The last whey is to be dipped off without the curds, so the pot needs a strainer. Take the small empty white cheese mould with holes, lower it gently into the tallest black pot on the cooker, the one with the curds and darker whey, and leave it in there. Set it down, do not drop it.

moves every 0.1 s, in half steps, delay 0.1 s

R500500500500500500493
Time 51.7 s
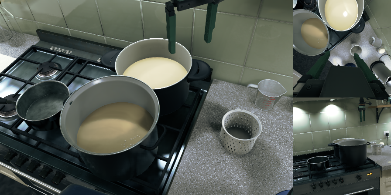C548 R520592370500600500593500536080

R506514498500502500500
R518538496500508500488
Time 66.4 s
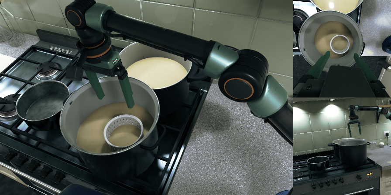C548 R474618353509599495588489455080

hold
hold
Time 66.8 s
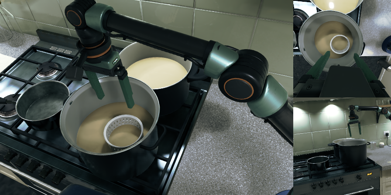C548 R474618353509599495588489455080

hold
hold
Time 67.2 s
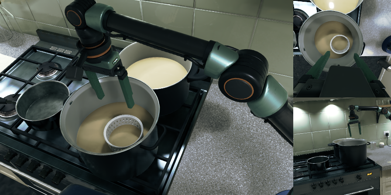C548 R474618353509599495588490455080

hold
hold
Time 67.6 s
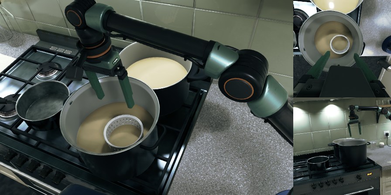C548 R474618353509599495588490455080

hold
hold
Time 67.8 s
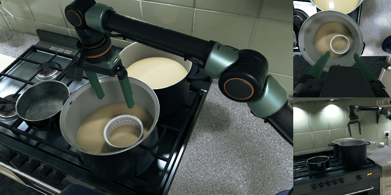C548 R474618353509599495588490455080

hold
hold
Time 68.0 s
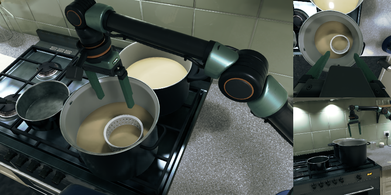C548 R474618353509599495588490455080

hold
hold
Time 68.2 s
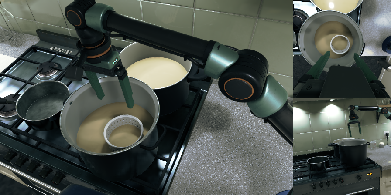C548 R474618353509599495588490455080

hold
hold
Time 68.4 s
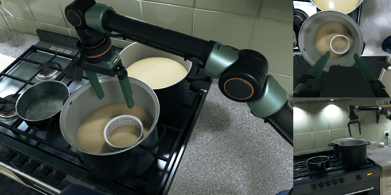C548 R474618353509599495588490455080

hold
hold
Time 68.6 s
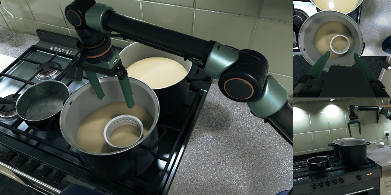C548 R474618353509599495588490455080

hold
hold
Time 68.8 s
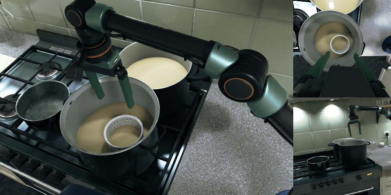C548 R474618353509599495588490455080

hold
hold
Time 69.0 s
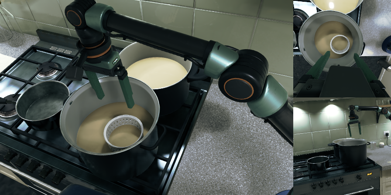C548 R474618353509599495588490455080

hold
hold
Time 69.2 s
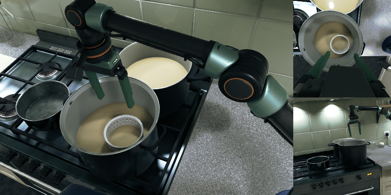C548 R474618353509599495588490455080

hold
hold
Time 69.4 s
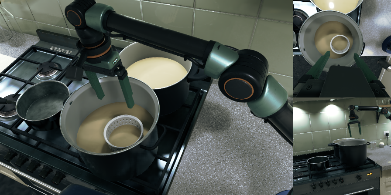C548 R474618353509599495588490455080

done
